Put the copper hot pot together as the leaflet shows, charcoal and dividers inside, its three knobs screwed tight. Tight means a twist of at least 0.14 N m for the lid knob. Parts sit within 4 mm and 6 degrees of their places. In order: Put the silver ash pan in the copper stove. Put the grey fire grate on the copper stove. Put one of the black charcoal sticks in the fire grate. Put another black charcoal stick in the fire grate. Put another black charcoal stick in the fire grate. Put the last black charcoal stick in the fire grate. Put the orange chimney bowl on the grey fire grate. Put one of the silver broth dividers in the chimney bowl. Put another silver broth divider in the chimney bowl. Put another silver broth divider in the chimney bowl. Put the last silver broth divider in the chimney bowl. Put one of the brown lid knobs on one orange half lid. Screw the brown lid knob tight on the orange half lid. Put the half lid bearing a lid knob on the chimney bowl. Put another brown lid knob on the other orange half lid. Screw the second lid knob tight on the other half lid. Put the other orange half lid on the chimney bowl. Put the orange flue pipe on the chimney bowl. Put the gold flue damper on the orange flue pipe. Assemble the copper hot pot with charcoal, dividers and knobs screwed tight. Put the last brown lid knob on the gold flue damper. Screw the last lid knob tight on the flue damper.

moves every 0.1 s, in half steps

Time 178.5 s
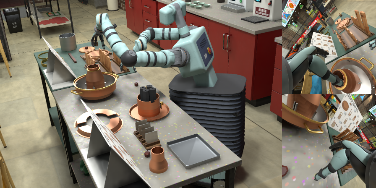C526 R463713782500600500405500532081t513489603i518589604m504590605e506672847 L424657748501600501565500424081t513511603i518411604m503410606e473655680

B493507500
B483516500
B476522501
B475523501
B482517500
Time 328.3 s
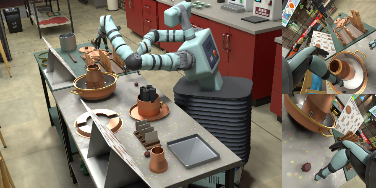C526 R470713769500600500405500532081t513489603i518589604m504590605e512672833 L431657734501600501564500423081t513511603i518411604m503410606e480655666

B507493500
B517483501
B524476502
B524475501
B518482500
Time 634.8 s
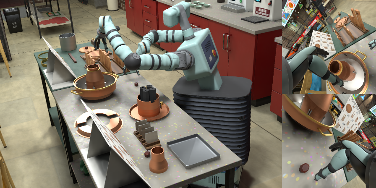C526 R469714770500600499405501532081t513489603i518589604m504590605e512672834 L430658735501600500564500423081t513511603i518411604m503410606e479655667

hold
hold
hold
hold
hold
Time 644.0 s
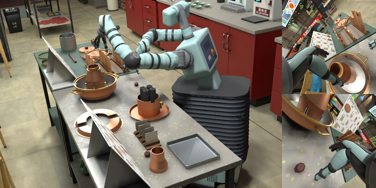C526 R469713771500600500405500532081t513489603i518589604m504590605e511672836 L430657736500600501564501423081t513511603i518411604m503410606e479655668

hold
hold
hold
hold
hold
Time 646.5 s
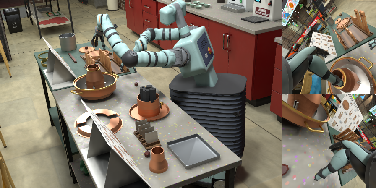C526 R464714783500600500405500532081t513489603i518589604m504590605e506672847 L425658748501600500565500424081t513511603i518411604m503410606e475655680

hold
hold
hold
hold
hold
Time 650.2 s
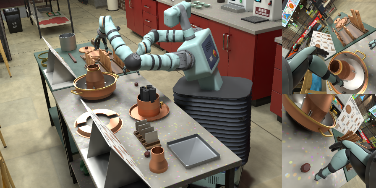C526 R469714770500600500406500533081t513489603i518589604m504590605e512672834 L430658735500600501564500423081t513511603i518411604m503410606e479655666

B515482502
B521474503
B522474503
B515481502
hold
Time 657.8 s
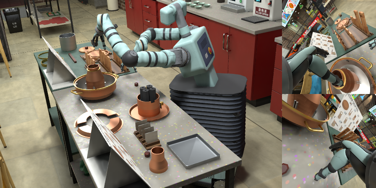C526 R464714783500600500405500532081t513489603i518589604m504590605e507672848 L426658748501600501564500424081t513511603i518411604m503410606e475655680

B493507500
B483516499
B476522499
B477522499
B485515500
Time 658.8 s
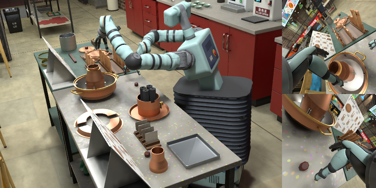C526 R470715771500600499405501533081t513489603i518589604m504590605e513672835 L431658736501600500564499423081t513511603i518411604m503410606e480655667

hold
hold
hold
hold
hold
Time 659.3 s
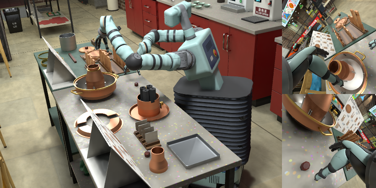C526 R470714770500600500405500533081t513489603i518589604m504590605e513672835 L431658735501600500564500423081t513511603i518411604m503410606e480655667

hold
hold
B501499500
B508493500
B518483501
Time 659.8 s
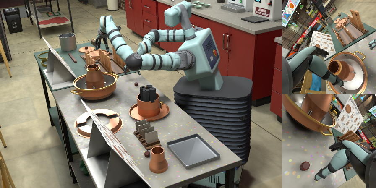C526 R470714771500600500405500532081t513489603i518589604m504590605e512672837 L431657735500600501564501423081t513511603i518411604m503410606e479655669

B525477501
B524479500
B516486500
hold
hold
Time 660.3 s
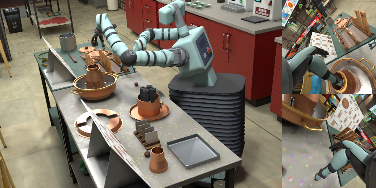C526 R463714785500600499405501532081t513489603i518589604m504590605e506672848 L424658750501600500564499424081t513511603i518411604m503410606e474655680

hold
hold
hold
hold
hold
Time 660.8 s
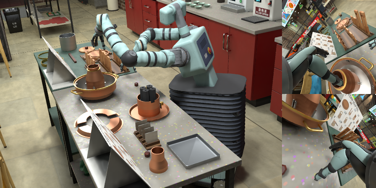C526 R464714784500600500405500532081t513489603i518589604m504590605e506672848 L425658748501600500564500424081t513511603i518411604m503410606e474655680

hold
hold
hold
hold
hold
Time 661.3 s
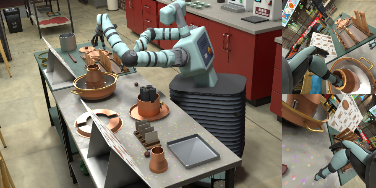C526 R464714783500600500405500532081t513489603i518589604m504590605e506672848 L425658748501600501564500424081t513511603i518411604m503410606e474655680

hold
hold
hold
hold
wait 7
B499502500
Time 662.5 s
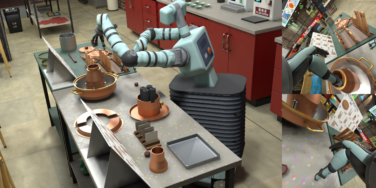C526 R464714783500600500405500532081t513489603i518589604m504590605e506672848 L425658748501600500564500424081t513511603i518411604m503410606e474655680

B492509500
B482518499
B476524499
B477523499
B486514499
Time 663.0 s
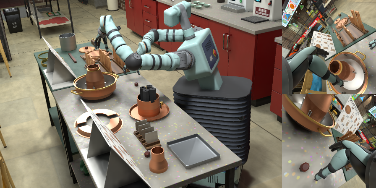C526 R470713769500600501405499533081t513489603i518589604m504590605e511672836 L431657733500600501564501423081t513511603i518411604m503410606e479655668

hold
hold
hold
hold
hold
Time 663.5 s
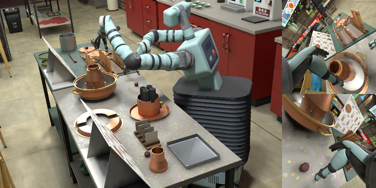C526 R469714770500600500405500533081t513489603i518589604m504590605e512672835 L430658735500600501564500423081t513511603i518411604m503410606e479655667

hold
hold
hold
hold
hold
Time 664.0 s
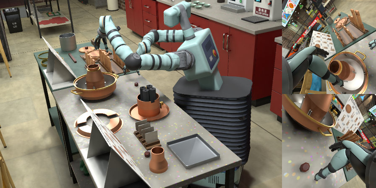C526 R469714770500600500405500533081t513489603i518589604m504590605e512672835 L430658735501600500564500423081t513511603i518411604m503410606e479655667

hold
hold
B501499500
B507493500
B517484500
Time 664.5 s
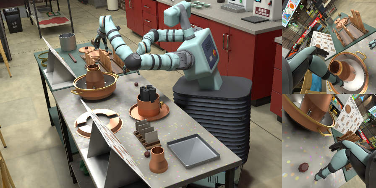C526 R469714772500600501405500533081t513489603i518589604m504590605e511672836 L430657736500600501564501423081t513511603i518411604m503410606e478655669

B525477500
B525476500
B517483500
hold
hold
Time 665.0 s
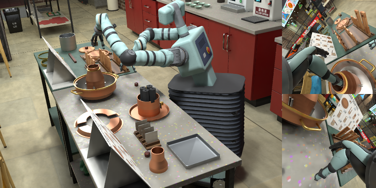C526 R463714785500600499405500533081t513489603i518589604m504590605e506672849 L424658750501600500564500423081t513511603i518411604m503410606e473655681

hold
hold
hold
hold
hold
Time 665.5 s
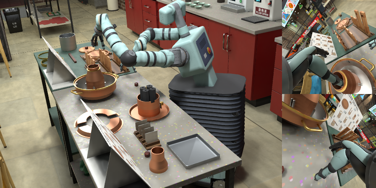C526 R463714785500600500406500533081t513489603i518589604m504590605e506672849 L424658749501600500564500423081t513511603i518411604m503410606e473655681

hold
hold
hold
hold
hold
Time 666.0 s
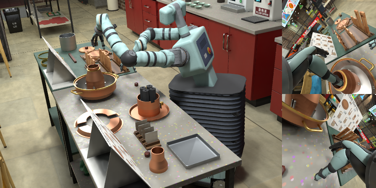C526 R463714784500600500405500533081t513489603i518589604m504590605e506672849 L424658749501600500564500423081t513511603i518411604m503410606e473655681

hold
hold
hold
hold
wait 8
B494506500
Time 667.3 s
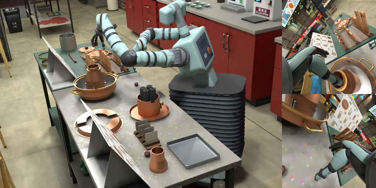C526 R463714784500600500405500533081t513489603i518589604m504590605e506672849 L425658749501600500564500423081t513511603i518411604m503410606e473655681

B484516500
B476524500
B474525501
B480519501
hold
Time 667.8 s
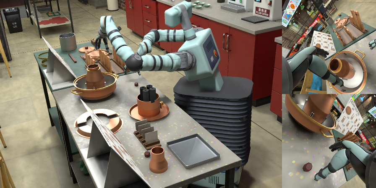C526 R470713768500600501405499532081t513489603i518589604m504590605e512672834 L432657732500600501564501423081t513511603i518411604m503410606e479655666

hold
hold
hold
hold
hold
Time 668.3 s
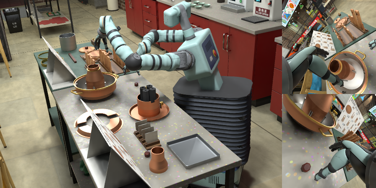C526 R469714769500600500405500532081t513489603i518589604m504590605e512672834 L431658734500600501564500423081t513511603i518411604m503410606e479655666

hold
hold
hold
hold
hold
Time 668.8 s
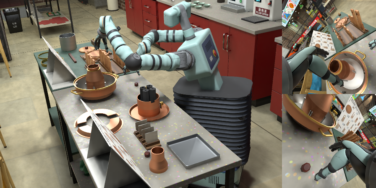C526 R469714769500600500405500532081t513489603i518589604m504590605e512672834 L431658734501600501564500423081t513511603i518411604m503410606e479655666

hold
hold
B504495500
B512485500
B520477500
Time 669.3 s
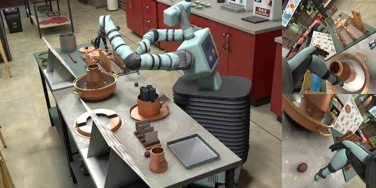C526 R468714774500600501405500532081t513489603i518589604m504590605e511672838 L429658738500600501564501423081t513511603i518411604m503410606e478655670

B522474500
B518479500
B509490500
hold
hold
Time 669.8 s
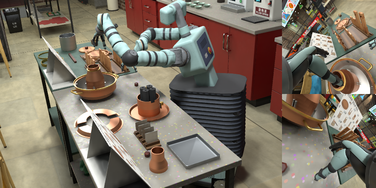C526 R465714783500600500405500532081t513489603i518589604m504590605e507672848 L426657748500600501564500423081t513511603i518411604m503410606e475655680

hold
hold
hold
hold
hold
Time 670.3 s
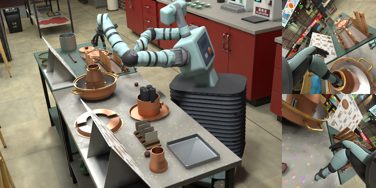C526 R465714784500600500405500532081t513489603i518589604m504590605e508672848 L426658749501600500564500423081t513511603i518411604m503410606e475655680

hold
hold
hold
hold
hold
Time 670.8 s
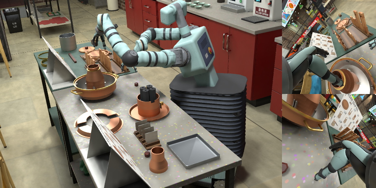C526 R465714784500600500405500532081t513489603i518589604m504590605e508672848 L426658748501600500564500423081t513511603i518411604m503410606e475655680

hold
hold
hold
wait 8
B494506501
B485517502
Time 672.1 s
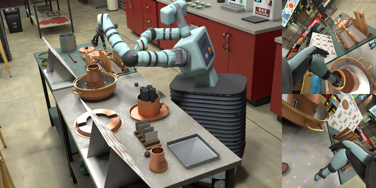C526 R465714783500600500405500532081t513489603i518589604m504590605e508672847 L426658748501600500564500423081t513511603i518411604m503410606e476655679

B478525502
B477525502
B484517502
hold
hold
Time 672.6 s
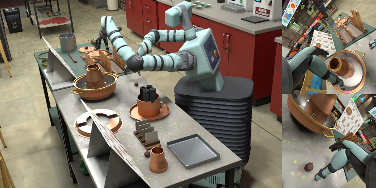C526 R470713767500600501405499532081t513489603i518589604m504590605e512672834 L432657730500600502565501424081t513511603i518411604m503410606e480655666

hold
hold
hold
hold
hold
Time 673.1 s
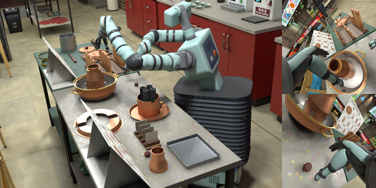C526 R470714768500600500405500532081t513489603i518589604m504590605e512672834 L431658732500600501565500424081t513511603i518411604m503410606e481655665

hold
hold
hold
hold
hold
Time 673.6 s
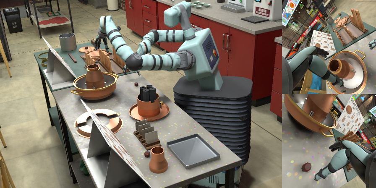C526 R470714769500600500405500532081t513489603i518589604m504590605e512672834 L431658733501600501565500424081t513511603i518411604m503410606e480655666

hold
B504496500
B514487499
B523478498
B525476498
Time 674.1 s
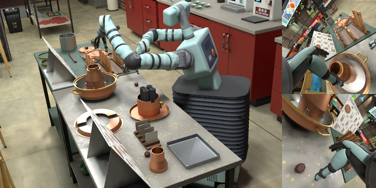C526 R467714775500600500405500532081t513489603i518589604m504590605e509673842 L428658740500600501565501424081t513511603i518411604m503410606e477655674

B520481499
B510491500
hold
hold
hold
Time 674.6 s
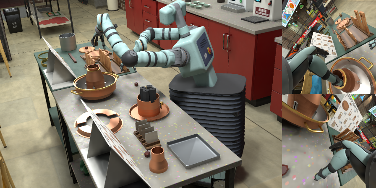C526 R464714783500600500405500532081t513489603i518589604m504590605e506672848 L425657747500600501565500424081t513511603i518411604m503410606e474655679

hold
hold
hold
hold
hold
